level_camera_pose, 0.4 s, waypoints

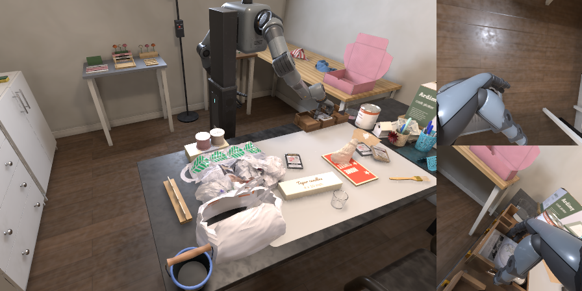R 653 763 1360, 2 100 -1, 92 -2 39, 82, tips 17 -3 124, 28 95 125, 6 95 125, -14 42 57. L 201 915 1893, 86 41 -30, 30 -89 -35, 96, tips 17 13 122, 29 -106 123, 6 -107 125, -18 -107 121. Base. Camera 1570, -1 59 81, 100 1 0
R663691590502600499592498539082t500500500i500500500m500500500r500500500 L550729723586541470530411465096t500500500i500500500m500500500r500500500 B500500500

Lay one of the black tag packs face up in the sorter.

R663690590502600499592498539086t500499500i500502500m500504500r500498507
